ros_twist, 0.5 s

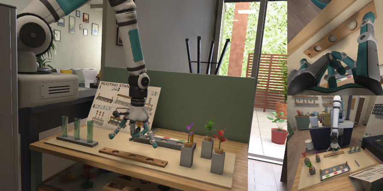R 464 -136 943, -1 0 -100, 99 16 -1, 21, tips 0 28 99, 99 -32 141, 5 -12 116, -6 -13 116, -99 -32 141. Base. Camera -370 -660 1282, 85 51 -15, 52 -85 6

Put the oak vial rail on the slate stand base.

twist: {linear: {x: 0.003, y: 0.004, z: -0.032}, angular: {x: -0.01, y: 0.01, z: -0.03}}
gripper: {position: 0.023}
thumb: {thumb_x: 0.000, thumb_y: 0.000, thumb_z: 0.000}
index: {index_x: 0.000, index_y: 0.000, index_z: 0.000}
middle: {middle_x: 0.000, middle_y: 0.000, middle_z: 0.000}
ring: {ring_x: 0.000, ring_y: 0.000, ring_z: 0.000}
little: {little_x: 0.000, little_y: 0.000, little_z: 0.000}
cmd_vel: {linear: {x: 0.000, y: 0.000}, angular: {z: 0.000}}
